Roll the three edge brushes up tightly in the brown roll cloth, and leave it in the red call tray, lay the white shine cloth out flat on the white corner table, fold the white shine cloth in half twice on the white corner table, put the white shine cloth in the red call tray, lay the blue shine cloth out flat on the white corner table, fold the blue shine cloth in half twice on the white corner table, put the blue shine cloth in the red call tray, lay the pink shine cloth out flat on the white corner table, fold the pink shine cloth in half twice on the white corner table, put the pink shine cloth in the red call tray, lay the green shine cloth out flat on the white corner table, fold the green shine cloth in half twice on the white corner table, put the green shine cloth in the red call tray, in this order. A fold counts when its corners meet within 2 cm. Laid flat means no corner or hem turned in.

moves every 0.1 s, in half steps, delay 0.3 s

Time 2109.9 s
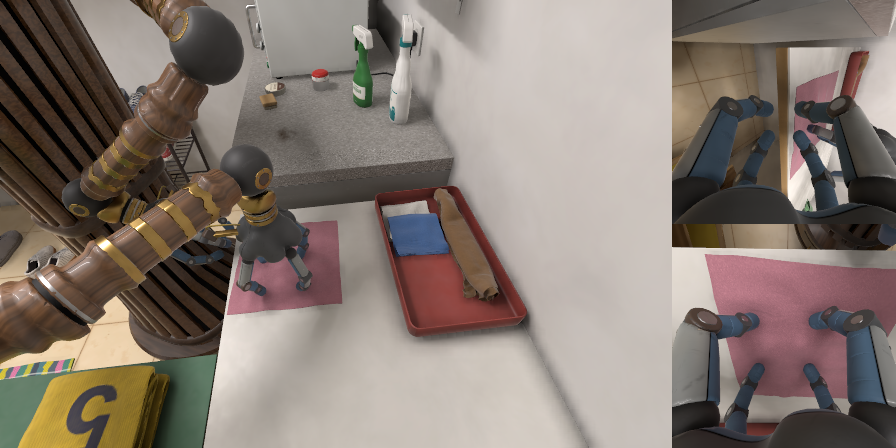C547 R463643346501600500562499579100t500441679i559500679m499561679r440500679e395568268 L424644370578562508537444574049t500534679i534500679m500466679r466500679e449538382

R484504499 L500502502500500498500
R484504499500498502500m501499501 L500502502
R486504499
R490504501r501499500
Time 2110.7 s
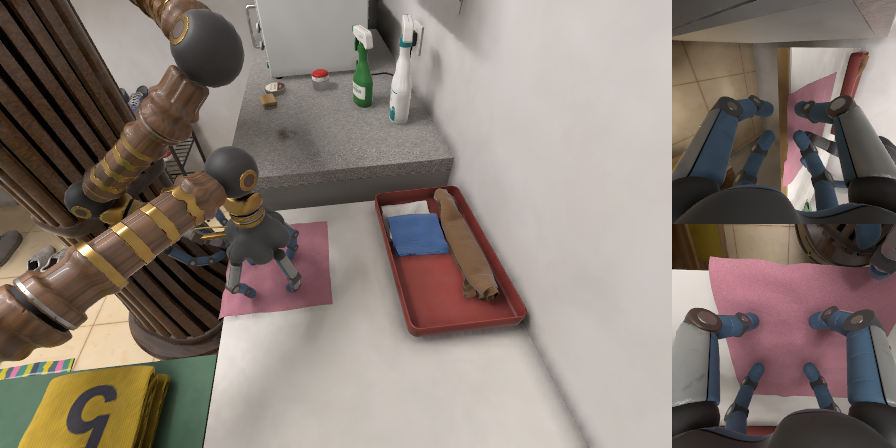C547 R459643345501600500560499580100t500440679i559500679m500560679r440500679e391568266 L424645370579561508536444575049t500534679i534500679m500466679r466500679e449539382

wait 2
R496504500 L500500504
R494504500498498502500m501499499
R492504501 L502500504500502500500
Rt500500501 L502502506
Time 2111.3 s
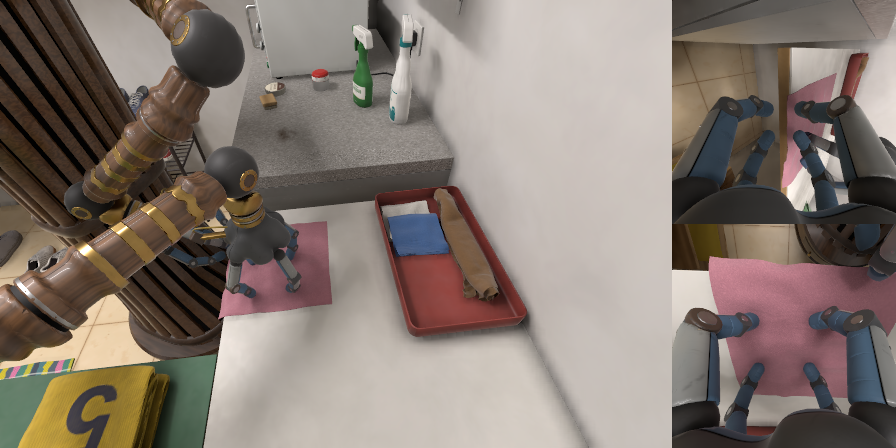C547 R459643345501600500560499580100t500440679i559500679m500560679r440500679e391568266 L424645370579561508535444575049t500534679i534500679m500466679r466500679e449539382

R494504502 L502502506
R494504502500498504500m500501500 L504502504
Rt500499500 L508500503
R496504502500500502500m499501501 L512500505
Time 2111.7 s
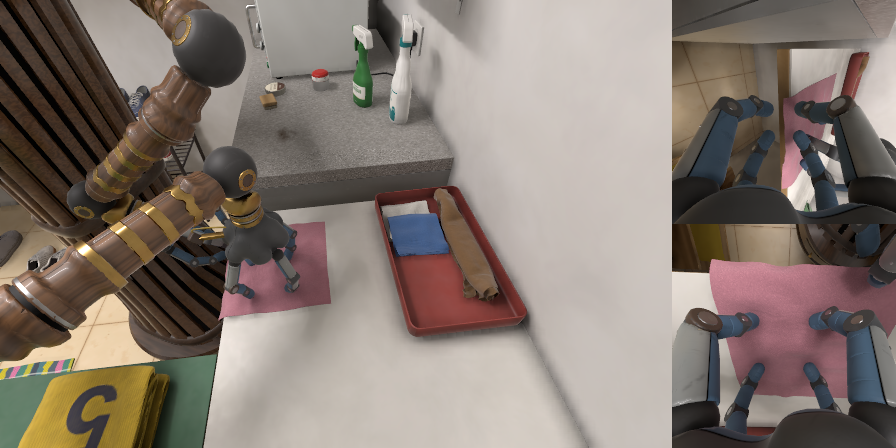C547 R458643345500600499560500580098t500441679i559500678m501559678r440500679e391568266 L425646371579561508536444575049t500534679i534500679m500466679r466500679e450539383

L514500505e510488505
L514500503
Rm500501501 L512500503
L512502503t500499499i499500499m500502499r501500499
